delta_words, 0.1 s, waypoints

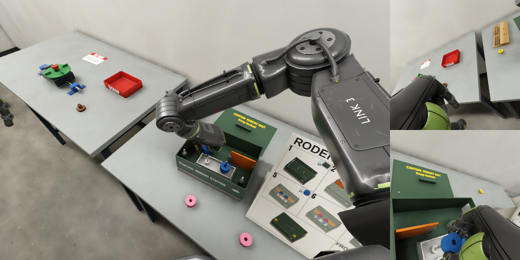R 42 499 354, 0 100 1, 96 0 27, 25, tips 15 25 124, 24 66 125, 6 65 125, -10 42 56, -22 42 51. L -404 294 260, -1 100 0, -15 0 -99, 11, tips 15 -29 124, 15 -65 126, 6 -44 74, -10 -40 66, -21 -39 59. Base. Camera 628, 0 76 65, 100 0 0

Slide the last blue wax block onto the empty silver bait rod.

R right 3 down 13 tipaway 0 close 14t502514496i499491497m500496498r500500500l501499500 L right 0 tipaway 0 close 1t500500500i500500500m500500500r500500500l501500499 B500500500
